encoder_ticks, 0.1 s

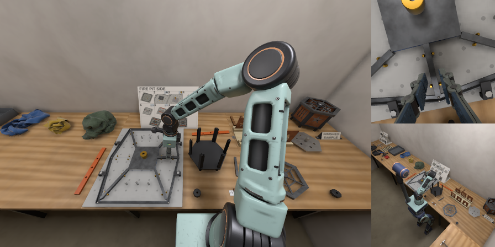R joints 18 40 56 120 -42 39 153, 396 231 906, -1 14 -99, 100 3 0, 26. Torso joints 371. Base. Camera 4 136 1512, 73 0 -69, 0 -100 0
2248,2504,2685,3409,1565,2495,3787,26,371,0,0,2048

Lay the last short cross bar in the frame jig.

2328,2462,2781,3393,1631,2583,3671,26,371,0,0,2048
